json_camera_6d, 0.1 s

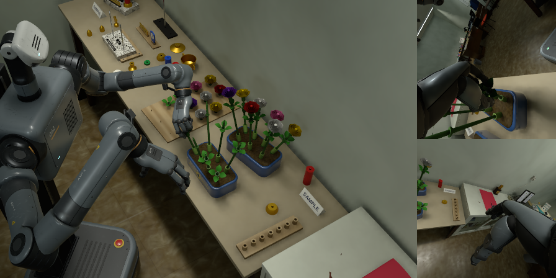R -119 103 1328, -1 65 76, 98 15 -12, 96, tips 17 -13 122, 29 106 123, 6 107 125, -18 107 121. L -81 -28 1880, 35 76 55, 30 -65 70, 14, tips 16 -25 123, 25 -67 124, 6 -45 63, -14 -43 56. Base. Camera 2333, 1 -65 -76
{"right": {"position": [-0.119, 0.103, 1.328], "rotation": [0.191, -0.742, 0.643, 0.982, 0.151, -0.117], "gripper": 0.096, "thumb": [0.017, -0.013, 0.122], "index": [0.029, 0.106, 0.123], "middle": [0.006, 0.107, 0.125], "ring": [-0.018, 0.107, 0.121]}, "left": {"position": [-0.081, -0.028, 1.880], "rotation": [-0.888, 0.081, 0.452, 0.298, -0.647, 0.702], "gripper": 0.014, "thumb": [0.016, -0.025, 0.123], "index": [0.025, -0.067, 0.124], "middle": [0.006, -0.045, 0.063], "ring": [-0.014, -0.043, 0.056]}, "base": [0.000, 0.000, 0.000]}

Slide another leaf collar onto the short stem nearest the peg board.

{"right": {"position": [-0.119, 0.103, 1.328], "rotation": [0.191, -0.742, 0.643, 0.982, 0.151, -0.117], "gripper": 0.096, "thumb": [0.017, -0.013, 0.122], "index": [0.029, 0.106, 0.124], "middle": [0.006, 0.107, 0.125], "ring": [-0.018, 0.107, 0.121]}, "left": {"position": [-0.081, -0.028, 1.880], "rotation": [-0.888, 0.081, 0.452, 0.298, -0.647, 0.702], "gripper": 0.026, "thumb": [0.017, -0.016, 0.123], "index": [0.026, -0.076, 0.124], "middle": [0.006, -0.044, 0.069], "ring": [-0.014, -0.041, 0.061]}, "base": [0.000, 0.000, 0.000]}
